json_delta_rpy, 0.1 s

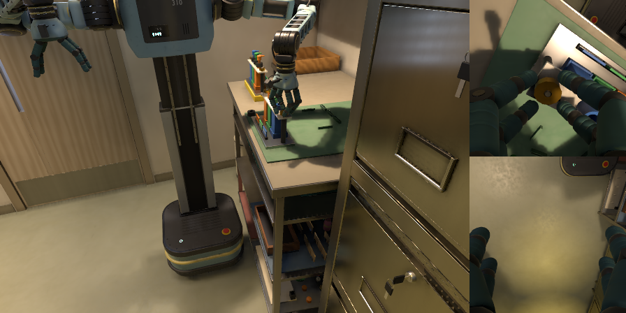R 303 -329 1209, 0 0 -100, 0 100 0, 112, tips 19 -66 131, 19 66 131, -19 66 131, -19 -66 131. L 376 334 1009, -1 0 -100, -89 -46 1, 19, tips 19 17 131, 19 -18 131, -19 -18 131, -19 18 131. Base. Camera 1253 -18 1402, -84 16 -52, 22 97 -6

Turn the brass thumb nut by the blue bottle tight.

{"left": {"rotation": {"roll": 0.0, "pitch": 0.0, "yaw": 11.4}}}
